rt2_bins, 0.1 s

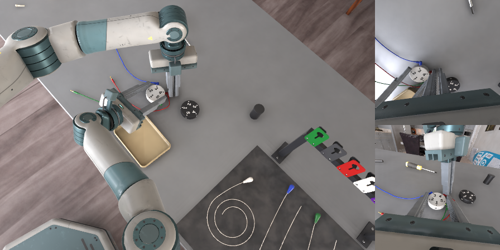R 674 321 25, 87 23 -44, 25 -97 -1, 59. L 731 298 17, -6 -20 -98, 93 -37 2, 7. Camera 466 -60 853, 27 26 -93, 84 -53 10

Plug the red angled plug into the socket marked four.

0 127 129 129 128 128 128 166 131 127 129 128 128 128 235
